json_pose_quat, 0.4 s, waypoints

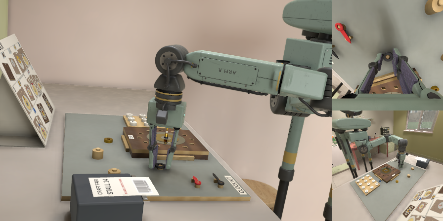R 661 186 35, 0 0 -100, 93 -38 0, 25. Base. Camera 890 1080 383, -24 -94 -24, -97 22 11
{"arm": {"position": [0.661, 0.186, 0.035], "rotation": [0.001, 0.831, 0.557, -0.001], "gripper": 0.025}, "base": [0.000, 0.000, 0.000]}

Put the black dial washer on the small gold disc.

{"arm": {"position": [0.658, 0.175, 0.076], "gripper": 0.000}}
